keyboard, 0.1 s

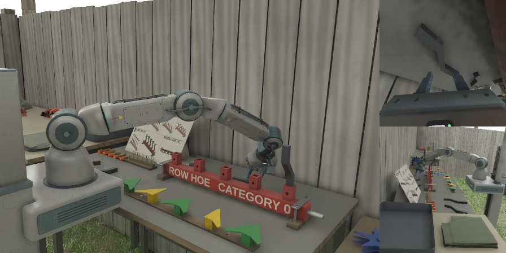R 279 492 1310, -13 84 52, -97 -1 -23, 50. Base. Camera 552, 0 22 98, 100 -2 0

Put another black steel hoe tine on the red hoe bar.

> a1 f6
